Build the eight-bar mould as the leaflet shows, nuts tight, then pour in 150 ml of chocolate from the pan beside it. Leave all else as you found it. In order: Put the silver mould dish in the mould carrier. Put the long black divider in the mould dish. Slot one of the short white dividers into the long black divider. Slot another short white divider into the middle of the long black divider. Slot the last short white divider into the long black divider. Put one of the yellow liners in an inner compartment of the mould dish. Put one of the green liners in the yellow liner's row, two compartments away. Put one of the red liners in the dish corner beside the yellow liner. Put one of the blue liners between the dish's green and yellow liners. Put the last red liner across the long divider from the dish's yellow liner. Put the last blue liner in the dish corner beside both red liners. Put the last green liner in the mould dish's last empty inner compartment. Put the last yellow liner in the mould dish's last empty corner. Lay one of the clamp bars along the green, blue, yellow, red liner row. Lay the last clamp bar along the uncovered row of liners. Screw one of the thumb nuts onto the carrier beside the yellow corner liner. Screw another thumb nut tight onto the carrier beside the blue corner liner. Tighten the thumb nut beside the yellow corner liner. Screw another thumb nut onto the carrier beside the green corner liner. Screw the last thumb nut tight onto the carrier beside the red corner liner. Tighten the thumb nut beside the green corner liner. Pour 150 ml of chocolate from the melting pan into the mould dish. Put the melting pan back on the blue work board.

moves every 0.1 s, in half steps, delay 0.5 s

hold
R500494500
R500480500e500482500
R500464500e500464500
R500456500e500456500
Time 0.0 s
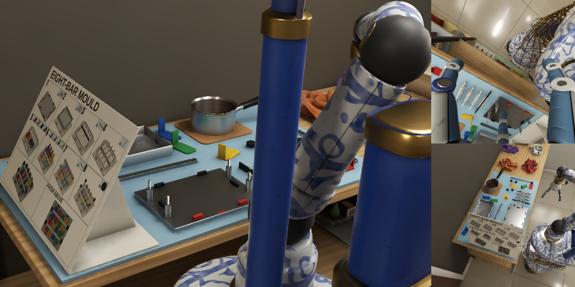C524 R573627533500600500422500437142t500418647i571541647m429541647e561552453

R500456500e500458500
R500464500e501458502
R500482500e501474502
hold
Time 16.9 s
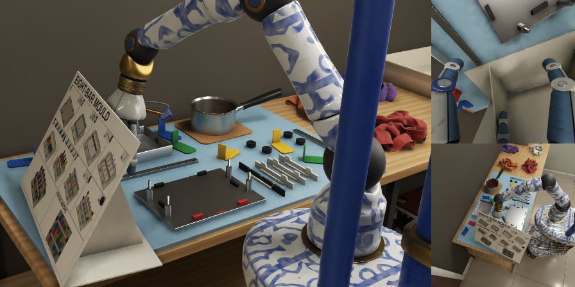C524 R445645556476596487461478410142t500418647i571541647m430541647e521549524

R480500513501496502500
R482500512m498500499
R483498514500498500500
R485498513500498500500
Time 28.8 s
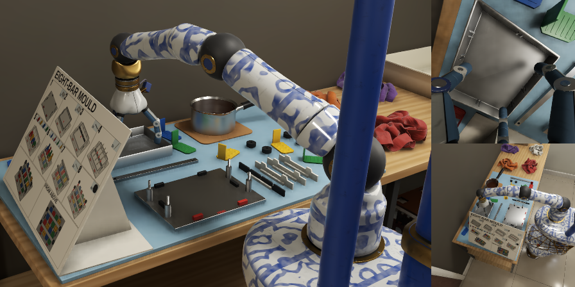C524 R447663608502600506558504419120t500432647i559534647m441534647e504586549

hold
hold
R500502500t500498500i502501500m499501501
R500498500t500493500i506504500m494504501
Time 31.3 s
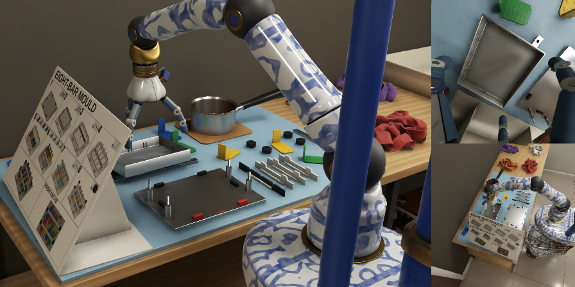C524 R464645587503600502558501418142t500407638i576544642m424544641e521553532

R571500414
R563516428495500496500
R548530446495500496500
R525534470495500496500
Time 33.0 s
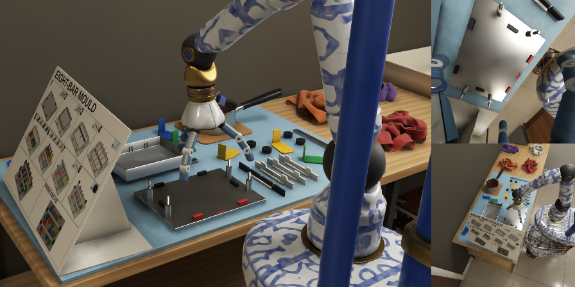C524 R496644549509599495552491415142t500407640i581547640m418547638e545536512

R455492555507596496500t500503500i496498500m509495501
R453496556507596496500t500504500i496498500m504497500
R453500556508596498500t500508500i497498500m504498500
R455500555508596498500t500502501i495497501m505497501
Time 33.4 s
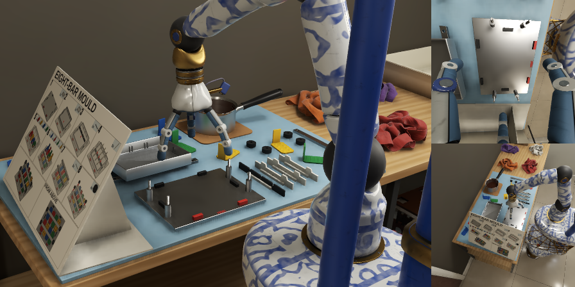C524 R487638559508600495493495400141t500421646i567538647m431540646e538539515

R455502555508594498500t500512503i481489502m519489502e443542521
R453506556508594498500t500501500i500500499m501500500e443546521
R452508554506596499500t500502499i503502499e446550526
R455510555506596499500t500498498m491505498
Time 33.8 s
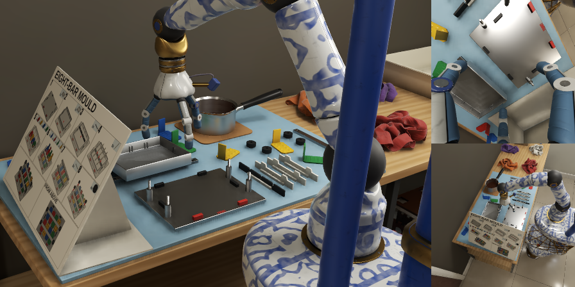C524 R477637571507600494428501431126t500427647i560535647m439535647e526545521

R455514555508594498500
R456520552508594498500
R458526548506592499500
R468534541504576500500
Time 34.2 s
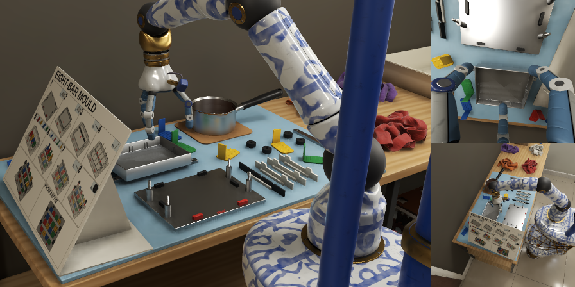C524 R467638584506600494400506497113t500432648i555531648m446532648e514556527

R478538531503554501500
R487536518503530501500
R493532508
R499518503
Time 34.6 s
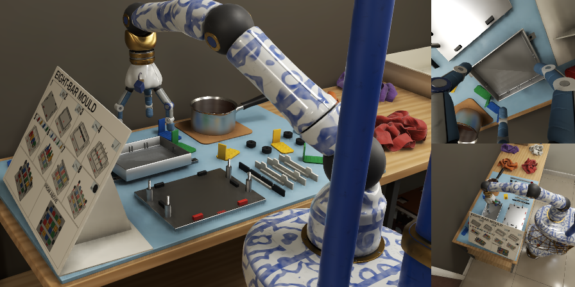C524 R457643595506600494423508564120t500432647i558534647m441534647e504571535

hold
R500500500
hold
hold
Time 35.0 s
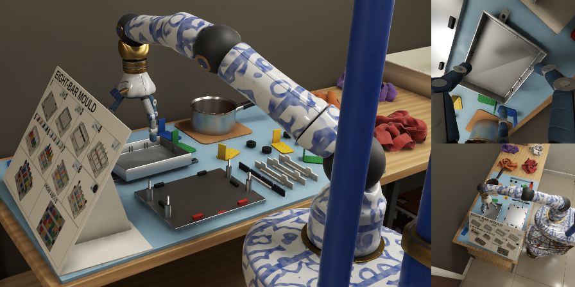C524 R454651599505600494443508581120t500432647i558534647m441534647e501579540

hold
hold
R501514502
R502530503
R502540503
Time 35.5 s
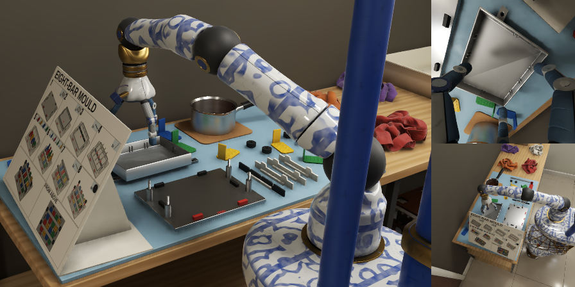C524 R454651599505600495442507581120t500432647i558534647m441534647e501579540

R502544503
R501540502
R501534502
R502526499e492512498
R500520500
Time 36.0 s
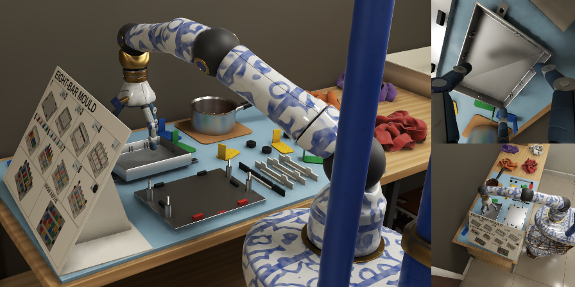C524 R454657600505600494442507581120t500432647i558534647m441534647e501581540

R500512500
R500508500
hold
hold
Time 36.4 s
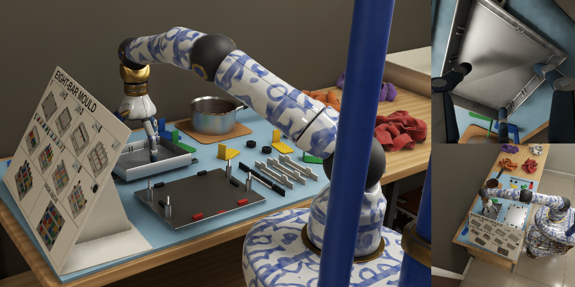C524 R454665600505600494442507581120t500432647i558534647m441534647e499584541

R500502500t500498500i503502500m498501500
R500500500t500491499i508505499m493504500
Rt500488500i515509499m488507500
Rt500487498i520512494m486508497
